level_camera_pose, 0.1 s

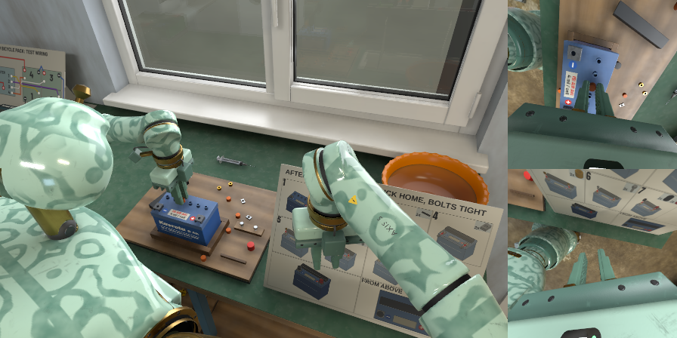R 85 544 367, 1 100 0, 100 -1 4, 21. L -236 641 642, 1 100 -1, 39 1 92, 13. Base. Camera 772, -5 66 75, 100 8 0
R521636342501600500600499504021 L441660411501600499539501592013 B500500500

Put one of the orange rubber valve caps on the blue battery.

L441661410501600499539500592012
